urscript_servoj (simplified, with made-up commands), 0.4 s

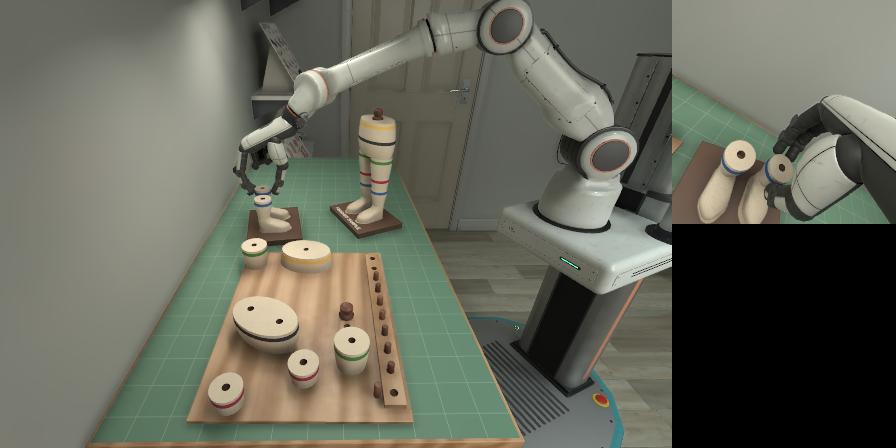R joints 33 42 73 4 31 -23, 755 -396 114, 6 0 -100, 90 -44 5, 43, tips 21 33 176, 34 97 178, 9 98 178, -14 61 80, -32 59 72. Torso joints 530. Base. Camera 910 465 492, -34 -80 -50, -92 39 1
servoj([0.5737, 0.7247, 1.2665, 0.0767, 0.5375, -0.4049])
rq_move(174)
set_thumb([0.021, 0.033, 0.176])
set_index([0.034, 0.097, 0.178])
set_middle([0.009, 0.098, 0.178])
set_ring([-0.014, 0.061, 0.080])
set_little([-0.032, 0.059, 0.072])
set_torso([0.530])
set_base([0.000, 0.000, 0.0000])

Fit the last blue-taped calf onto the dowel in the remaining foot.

servoj([0.5733, 0.6978, 1.2392, 0.0398, 0.5979, -0.3977])
rq_move(148)
set_thumb([0.021, 0.027, 0.176])
set_index([0.033, 0.106, 0.178])
set_middle([0.009, 0.106, 0.178])
set_ring([-0.014, 0.057, 0.090])
set_little([-0.030, 0.056, 0.082])
set_base([0.000, 0.000, 0.0001])
